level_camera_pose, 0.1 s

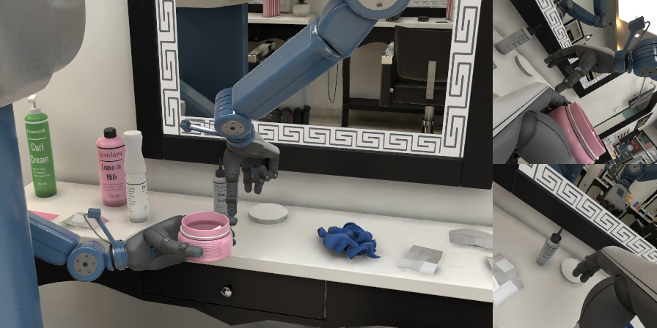R -14 618 1416, -2 100 -1, 34 1 94, 124, tips 22 -6 176, 34 139 178, 9 139 178, -14 57 94, -30 55 85. L -82 627 1216, 86 -14 -49, -49 0 -87, 110, tips 21 -2 178, 30 -142 179, 6 -125 178, -18 -132 172, -39 -129 154. Camera 746, 0 35 94, 100 1 0
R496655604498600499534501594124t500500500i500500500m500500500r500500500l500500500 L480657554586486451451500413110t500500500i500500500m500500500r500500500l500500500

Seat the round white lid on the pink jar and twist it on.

R499663611500600500541500591124r500500499 L480657554586486451451500413095t501480502i499512503m500507499l499495498
